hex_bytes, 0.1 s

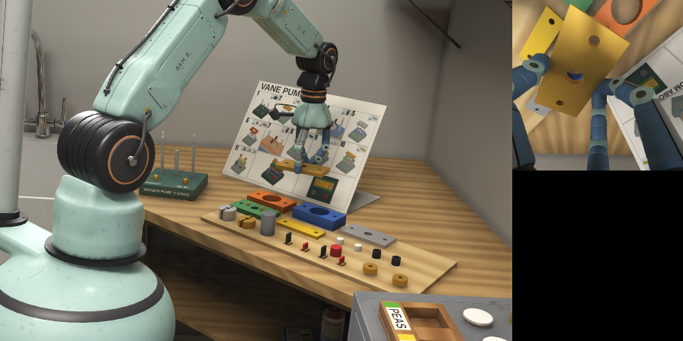R 154 414 1384, 2 100 1, 44 -1 90, 35, tips 0 -63 146, 5 5 146, -5 5 146. Base. Camera 558, 2 31 95, 100 -7 0

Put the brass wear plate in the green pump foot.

96083E7C88068057B6B73800800800800800800800800800800800800
